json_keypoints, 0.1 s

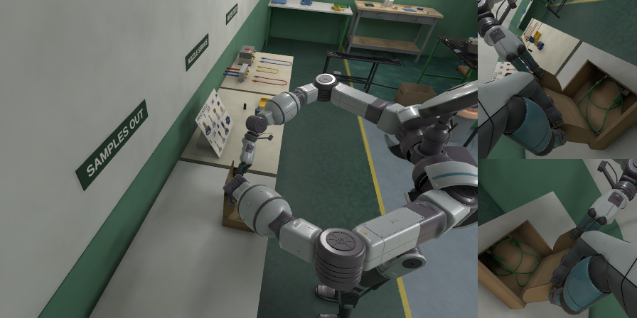R 749 -100 199, 35 2 -94, -8 100 0, 0, tips 22 46 153, 30 64 154, 6 68 154. L 753 99 195, 34 -3 -94, 8 100 0, 0, tips 22 -45 153, 29 -63 154, 6 -67 154. Base. Camera 603 927 1166, 11 -75 -65, -98 -19 6
{"right": {"points": [707.2, -102.7, 311.4, 749.8, -109.9, 199.0, 748.2, -90.0, 198.9], "thumb": [21.7, 46.2, 152.6], "index": [30.0, 64.4, 153.6], "middle": [6.2, 67.7, 153.5]}, "left": {"points": [711.8, 102.6, 307.2, 753.9, 109.2, 194.5, 752.2, 89.2, 194.5], "thumb": [21.9, -45.2, 152.9], "index": [29.2, -63.3, 153.6], "middle": [6.2, -66.7, 153.9]}, "base": [0.0, 0.0, 0.000]}

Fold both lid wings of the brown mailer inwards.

{"right": {"points": [702.5, -91.5, 308.7, 745.7, -104.5, 197.1, 747.2, -84.5, 197.1], "thumb": [22.4, 57.4, 149.0], "index": [29.9, 58.8, 151.6], "middle": [6.1, 65.2, 152.2]}, "left": {"points": [707.2, 90.0, 305.1, 750.2, 103.4, 193.4, 751.6, 83.5, 193.3], "thumb": [22.7, -57.5, 149.7], "index": [29.1, -58.4, 151.7], "middle": [6.3, -64.7, 153.0]}, "base": [0.1, -0.1, 0.000]}
